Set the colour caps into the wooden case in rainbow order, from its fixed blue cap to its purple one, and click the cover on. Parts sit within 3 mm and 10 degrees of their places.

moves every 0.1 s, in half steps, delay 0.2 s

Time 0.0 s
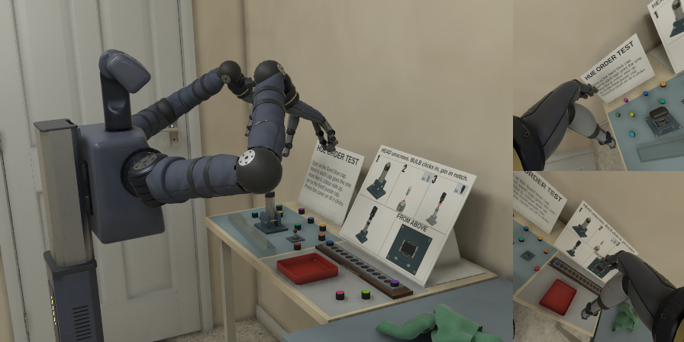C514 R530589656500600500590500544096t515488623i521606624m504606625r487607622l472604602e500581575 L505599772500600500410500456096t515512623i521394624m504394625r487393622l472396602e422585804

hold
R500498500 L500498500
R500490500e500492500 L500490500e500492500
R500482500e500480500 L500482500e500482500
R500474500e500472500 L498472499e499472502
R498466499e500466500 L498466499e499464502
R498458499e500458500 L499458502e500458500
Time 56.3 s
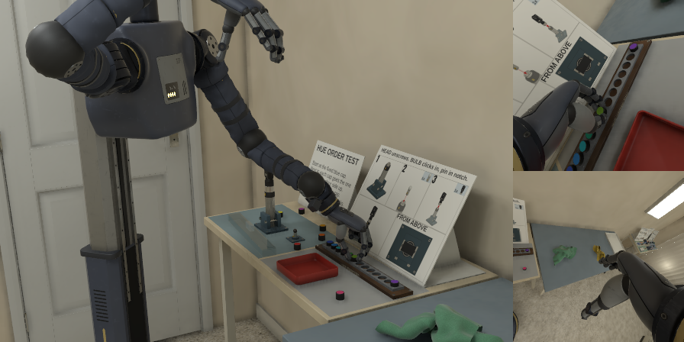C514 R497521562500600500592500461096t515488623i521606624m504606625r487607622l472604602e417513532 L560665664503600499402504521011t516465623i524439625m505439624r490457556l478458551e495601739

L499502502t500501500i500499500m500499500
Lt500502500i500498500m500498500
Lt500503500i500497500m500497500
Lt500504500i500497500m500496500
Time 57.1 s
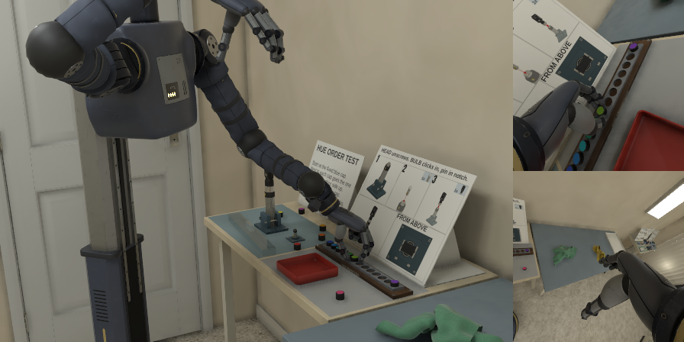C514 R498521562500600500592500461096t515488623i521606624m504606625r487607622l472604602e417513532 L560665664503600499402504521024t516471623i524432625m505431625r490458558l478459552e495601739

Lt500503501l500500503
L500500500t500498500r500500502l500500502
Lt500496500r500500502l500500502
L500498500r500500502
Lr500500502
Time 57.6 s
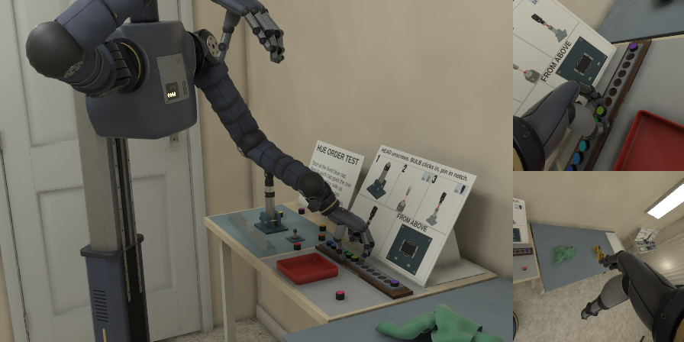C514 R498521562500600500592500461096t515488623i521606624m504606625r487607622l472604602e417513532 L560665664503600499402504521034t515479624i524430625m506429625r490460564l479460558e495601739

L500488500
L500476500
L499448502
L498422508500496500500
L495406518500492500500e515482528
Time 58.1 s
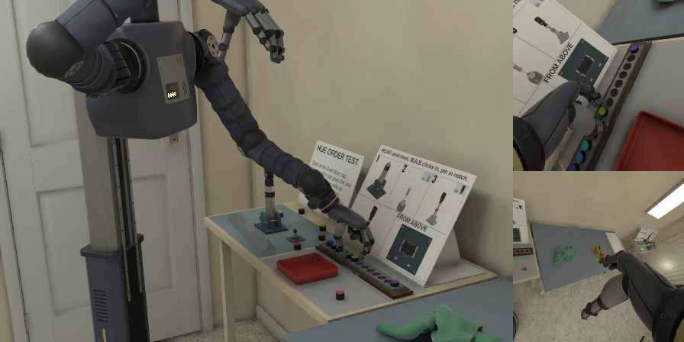C514 R498521562500600500592500461096t515488623i521606624m504606625r487607622l472604602e417513532 L560663664503600499402504521033t515477624i524430625m506429625r490460566l479460559e495601740

L490402524500490500500e516480531
L490400533502488501500
L489402539501488503500
L489406546501488503500
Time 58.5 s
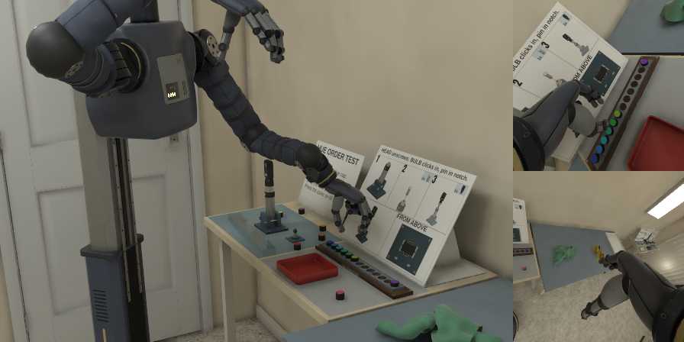C514 R498521562500600500592500461096t515488623i521606624m504606625r487607622l472604602e417513532 L558643667504600499401504516033t515477624i524430625m506429625r490460566l479460559e497598745

L488408553502488501500
L491410556500490500500
L495414563499494502500e514460548
L499418567501500503500e513450557
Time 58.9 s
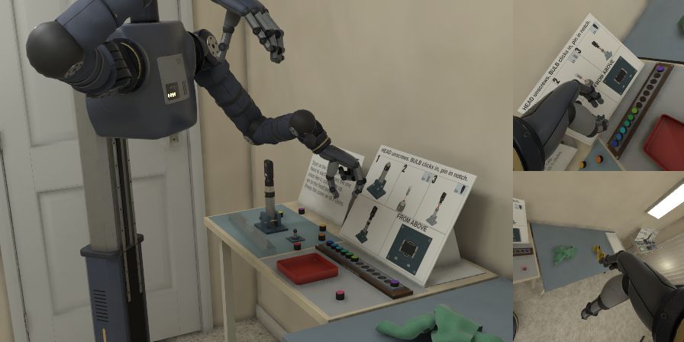C514 R498521562500600500592500461096t515488623i521606624m504606625r487607622l472604602e417513532 L556622677503600500400503507033t515477624i524430625m506429625r490460566l479460559e499593752

L503422572501506503500
L506430580501512503500
L508436585502518501500
L507450582500522500500
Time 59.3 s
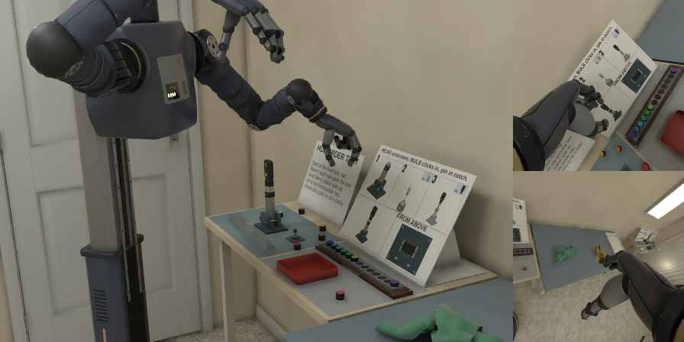C514 R498521562500600500592500461096t515488623i521606624m504606625r487607622l472604602e417513532 L556604691503600500400503507033t515477624i524430625m506429625r490460566l479460559e501583764

L506466580499524502500
L502482573499522502500e439428565
L497492566500520500500e432476539
L491508570500520500500e418522518
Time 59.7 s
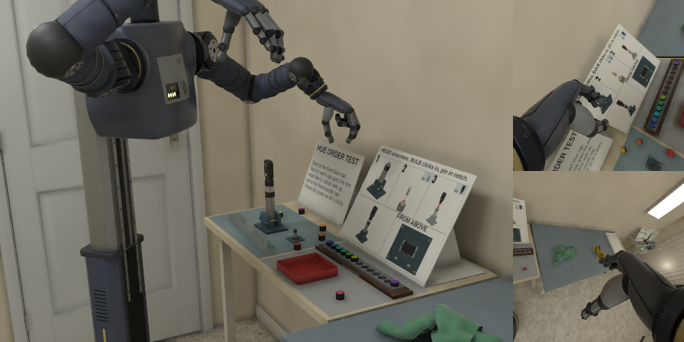C514 R498521563500600500592500462096t515488623i521606624m504606625r487607622l472604602e417513532 L557593710502600500403502522033t515477624i524430625m506429625r490460566l479460559e494564784

L484524579502520501500
L474538585502520501500
L463550584500518500500
L457560579502514501500
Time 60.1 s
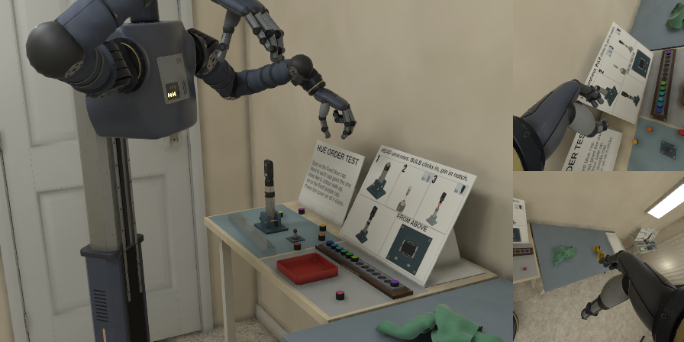C514 R498521562500600500592500461096t515488623i521606624m504606625r487607622l472604602e417513532 L556595725501600499407501537033t515477624i524430625m506429625r490460566l479460559e476565789

L454564571502512501500
L453566564502512501500
L451570560502510501500
L447572558502508501500
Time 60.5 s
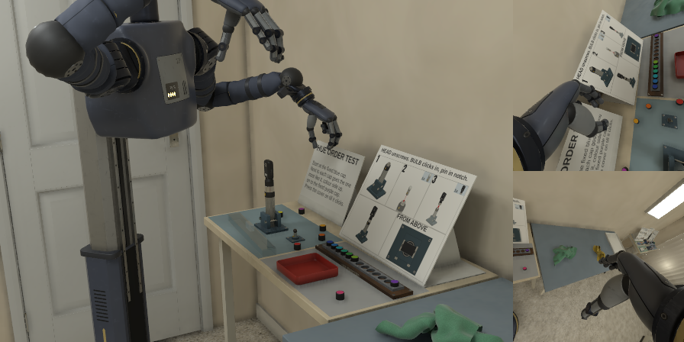C514 R497521563500600500592500461096t515488623i521606624m504606625r487607622l472604602e417513532 L548605741501600499412501547033t515477624i524430625m506429625r490460566l479460559e454572787

L444572556500508500500
L445572555500506500500e439524462
L445572550502506501500e447530459
L445576546502506501500
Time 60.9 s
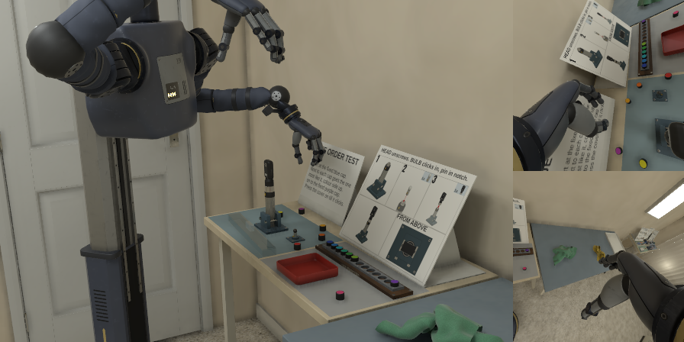C514 R498521562500600500592500461096t515488623i521606624m504606625r487607622l472604602e417513532 L537621754500600499415501553033t515477624i524430625m506429625r490460566l479460559e438573784

L446578544502506501500
L448582540
L453584539500504500500
L462578530
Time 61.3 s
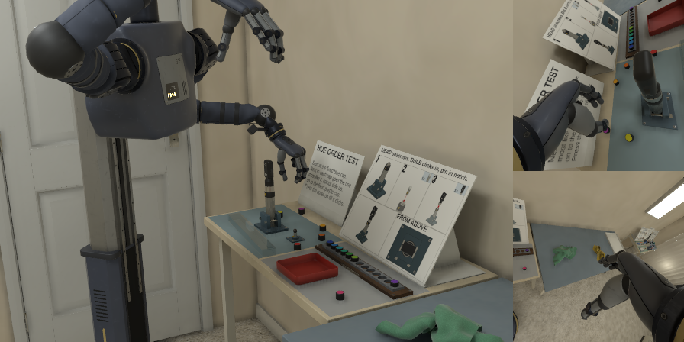C514 R497521562500600500592500461096t515488623i521606624m504606625r487607622l472604602e417513532 L525637765500600500418500557033t515477624i524430625m506429625r490460566l479460559e428577776

L474570520
L486554511
L494534503
L497518501
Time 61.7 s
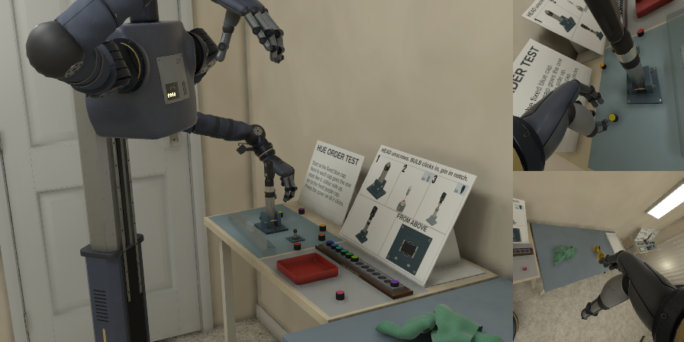C514 R497521563500600500592500461096t515488623i521606624m504606625r487607622l472604602e417513532 L515656773500600500419500559033t515477624i524430625m506429625r490460566l479460559e426581772

hold
hold
hold
hold
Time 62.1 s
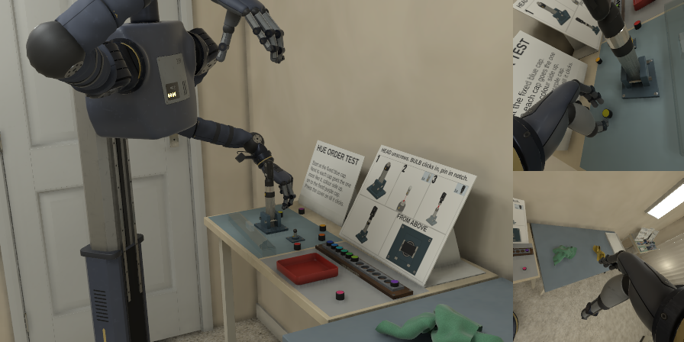C514 R498521562500600500592500461096t515488623i521606624m504606625r487607622l472604602e417513532 L514661774500600500419500559033t515477624i524430625m506429625r490460566l479460559e427583770

L502508501
L502518501t500497500i500503500m500503500
L502522501t500496500i500502500m500501500
L500524500t501488498i499505499m500505499r500500498l500500498
L500520500t500499500i500501500m500501500r499500500l500501500
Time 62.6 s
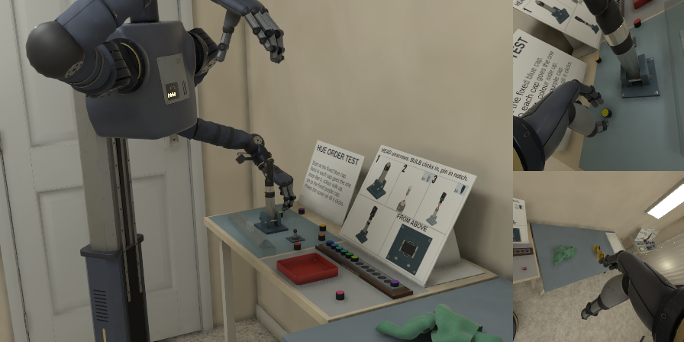C514 R498521562500600500592500461096t515488623i521606624m504606625r487607622l472604602e417513532 L514663774500600500419500559031t515477624i524430625m506430625r490460566l479460559e428584770

L500512500t501492498i500505499m500504499r500500499l501500500
L500504500t499503501i501501501m500501501r500500501l501500501
Lt500495499i500502500m500502500
Lt501485495i499507498m500507498r500500498l500500498
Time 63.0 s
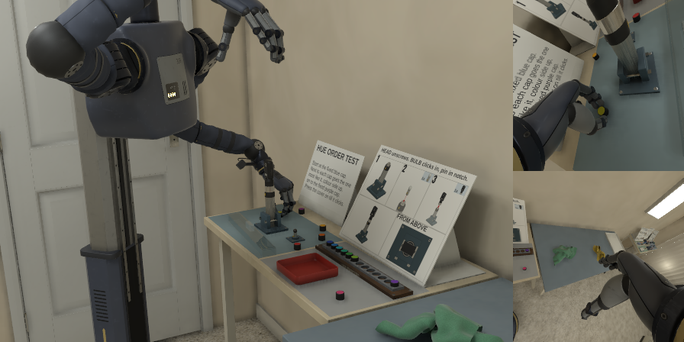C514 R498521562500600500592500461096t515488623i521606624m504606625r487607622l472604602e417513532 L514667774500600500419500559021t516470623i523434625m506433624r490460565l479461559e429586769

Lt503472489i498514495m499513495r500500497
L500498500i498514495r500500497l500500497
L500486500t503480493r500500497l501500498
L502470496t502486495i498511497m501506498r500500497l501499498
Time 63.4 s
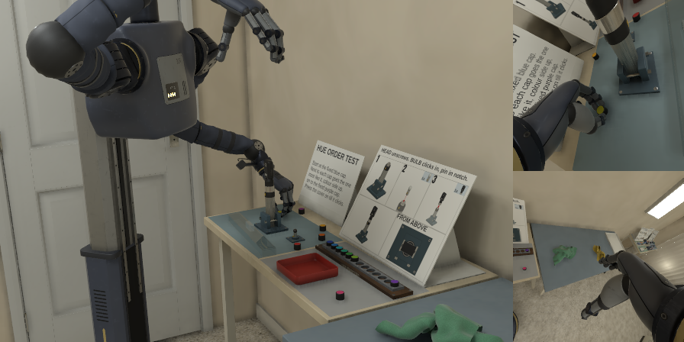C514 R498521562500600500592500461096t515488623i521606624m504606625r487607622l472604602e417513532 L514668774500600500419500559013t515464622i524436625m506437624r490460564l479461557e429586769

L515448483r500500497l501499498
L531434466r500500497l500500498
L546432450500498500500l500500498
L557438437498496499500r500499497l500500498
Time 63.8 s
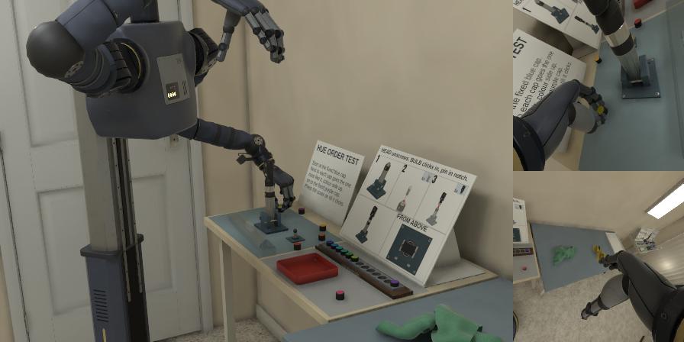C514 R498521562500600500592500461096t515488623i521606624m504606625r487607622l472604602e417513532 L516661773500600500419500559012t515464623i524436625m506438624r490460560l479460555e427584770

L561446430498496499500
L559452425498494499500
L557456421498494499500r499499499l500499499
L555458420500494500500e546532485
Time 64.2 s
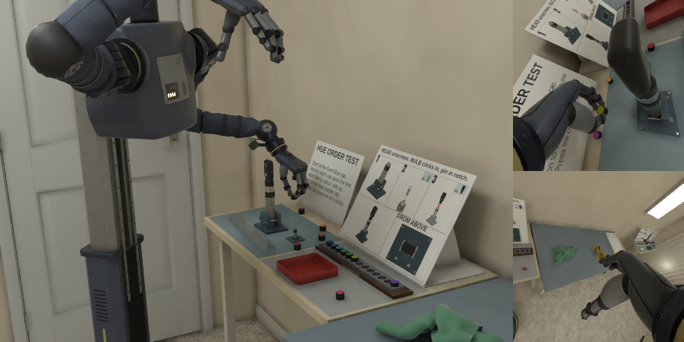C514 R498521562500600500592500461096t515488623i521606624m504606625r487607622l472604602e417513532 L527647759501600500418501557012t515464623i524436625m506438624r490459557l479460552e432583773

L552462417500492500500e550538478
L551468411498492499500r500498499l500499499e552540473
L546474407498490499500
L544478406501490498500
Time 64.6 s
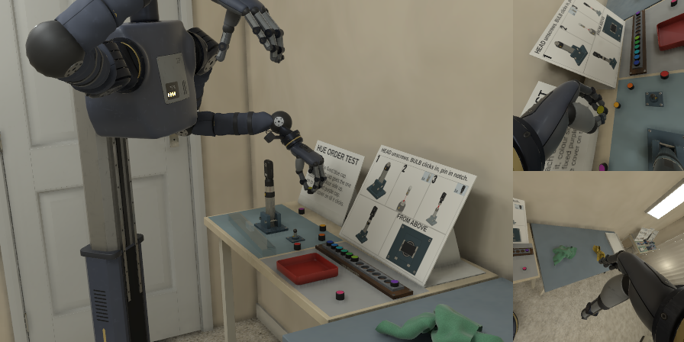C514 R498521562500600500592500461096t515488623i521606624m504606625r487607622l472604602e417513532 L539638742501600500415501552012t515464623i524436625m506438624r490458556l478459551e442589771

L541484404501490498500
L538490400498488499500
L535498399498488499500
L530506398498488499500
